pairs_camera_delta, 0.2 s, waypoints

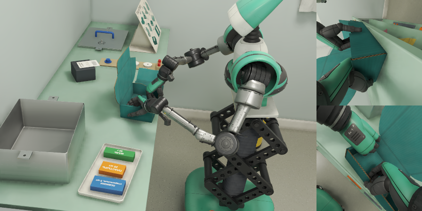R -7 -10 1825, 18 83 53, -98 22 -1, 0, tips 20 42 123, 21 55 124, 4 51 123, -12 49 121, -28 52 110. L -131 40 1747, -82 42 39, -14 51 -85, 5, tips 12 -36 123, 21 -55 125, 4 -56 125, -13 -56 122, -27 -56 110. Base. Camera 1814, 7 -85 -53

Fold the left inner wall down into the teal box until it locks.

R: position x=-3 y=+3 z=+0 thumb thumb_x=+1 thumb_y=+34 thumb_z=-21 index index_x=-2 index_y=-21 index_z=-10 middle middle_x=+0 middle_y=-8 middle_z=-4 ring ring_x=+0 ring_y=+0 ring_z=+0 little little_x=+0 little_y=+0 little_z=+0 | L: position x=-8 y=+16 z=+3 rotation rx=+0.6 ry=-1.1 rz=+2.4 grip=-5 thumb thumb_x=+3 thumb_y=-8 thumb_z=-2 index index_x=-1 index_y=+7 index_z=-2 middle middle_x=+0 middle_y=+4 middle_z=-2 ring ring_x=+1 ring_y=+4 ring_z=-2 little little_x=-1 little_y=+3 little_z=-1 | base forward=+0 left=+0 turn_left=+0.0
